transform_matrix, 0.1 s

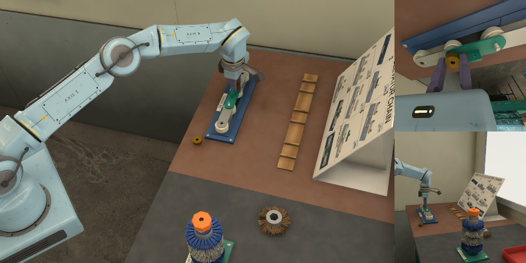R 768 64 67, 0 0 -100, -82 -58 0, 26. Base. Camera 244 -833 1056, 26 61 -75, 87 -49 -10
matrix: 0.577 -0.817 -0.002 0.768 -0.817 -0.577 0.004 0.064 -0.004 -0.001 -1.000 0.067; gripper: 0.026
base: 0.000 0.000 0.000

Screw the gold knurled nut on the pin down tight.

matrix: 0.161 -0.987 0.000 0.766 -0.987 -0.161 0.004 0.069 -0.004 -0.001 -1.000 0.066; gripper: 0.000
